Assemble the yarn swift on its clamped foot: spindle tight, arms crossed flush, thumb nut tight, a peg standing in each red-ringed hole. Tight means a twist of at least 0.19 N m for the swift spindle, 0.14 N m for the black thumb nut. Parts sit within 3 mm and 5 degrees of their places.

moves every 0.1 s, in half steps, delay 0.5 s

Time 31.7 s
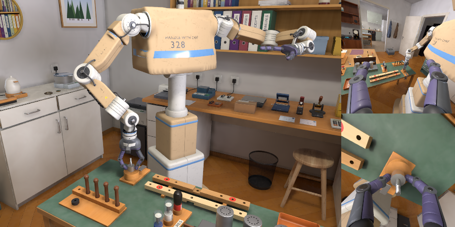C519 R460650499500600500400500501029t500477646i500522647e414551517 L623527548416507446446478581126t500575646i500426647e644516628

R499498502500612500500t500514495
R497498501500614500500
R497498501500612500500e518526546
R497498501500614500500
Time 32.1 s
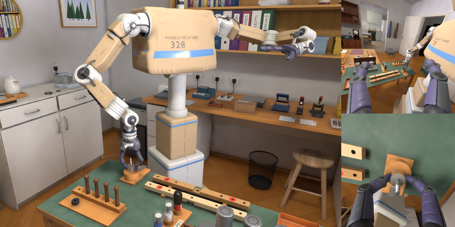C519 R460650499500600500412500548026t500478646i500521646e414554521 L623527548416507446446478581126t500575646i500426647e644516628

R497498501498614499500
R497498501498612499500e531526552
R497498503500610500500
R497498503500612500500
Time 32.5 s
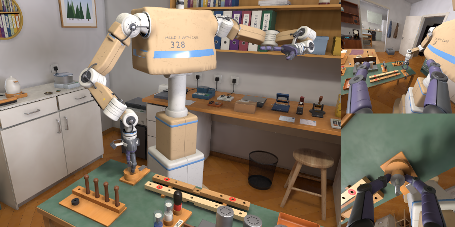C519 R460650499500600500477500597026t500478646i500520646e417559530 L623527548416507446446478581126t500575646i500426647e644516628

R497498503500612500500
R497498503500614500500e554522552
R497498503499614502500
R498498504499610502500
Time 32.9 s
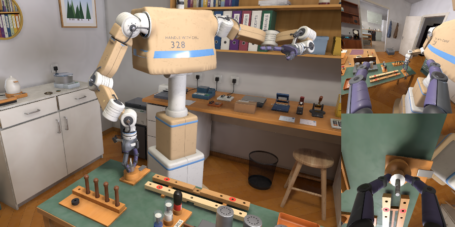C519 R460650499501600500549500587026t500478646i500520646e421563539 L623527548416507446446478581126t500575646i500426647e644516628

R498498504500610500500
R498498504500610500500
R498498504500614500500
R498498504500612500500
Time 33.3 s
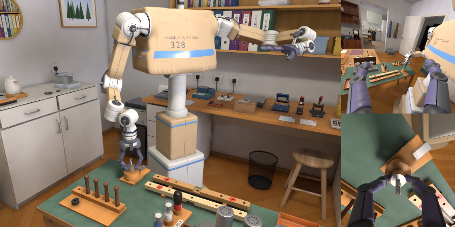C519 R460650499500600500600500510026t500478646i500521646e434569552 L623527548416507446446478581126t500575646i500426647e644516628

R501498503499614502500
R501498503499612502500
R499498502498612499500
R499498502498612499500
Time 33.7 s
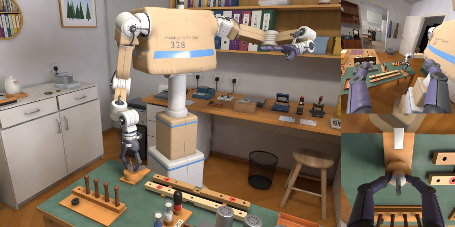C519 R459650499500600500581500442026t500479646i500521647e441570558 L623527548416507446446478581126t500575646i500426647e644516628

R500498500500606500500t500510496
R500498500500564500500
R500498500499526502500
hold
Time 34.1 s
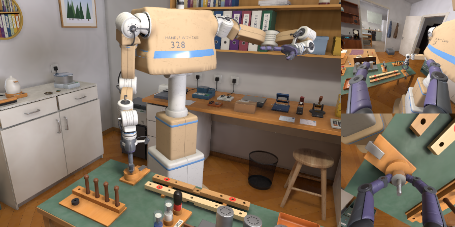C519 R459650499500600500510500401026t500480645i500522647e449570563 L623527548416507446446478581126t500575646i500426647e644516628

R497498501500498500500
hold
hold
R497498501500500500500
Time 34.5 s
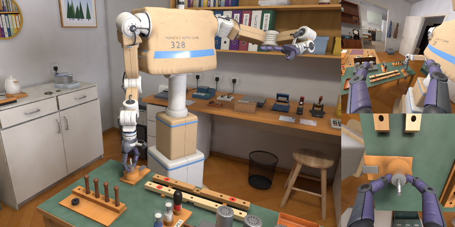C519 R460650499500600499450499413026t500480645i500522647e454570564 L623527548416507446446478581126t500575646i500426647e644516628

hold
hold
hold
R497498501500496500500t500509497i500482494
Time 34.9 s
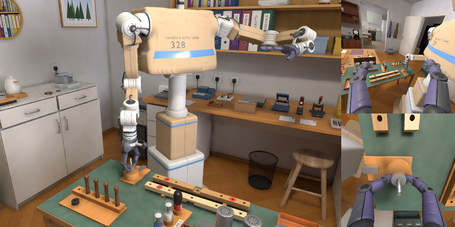C519 R459650499500600499450499413026t500480645i500522647e454570564 L623527548416507446446478581126t500575646i500426647e644516628

R500498500500484500500t500504499i500492498
R500498500500444500500t500499500i500501500
R500498500500404500500t500497500i500503500
R501498498500382500500t500495500i500503500
R501498498500380500500
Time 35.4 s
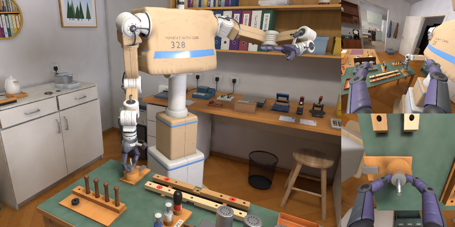C519 R459650499500600499450499414026t500480645i500522647e454570564 L623527548416507446446478581126t500575646i500426647e644516628

R499498497501384498500
R499498497501384498500
R498498499501384498500t500499500
R497498501500382500500
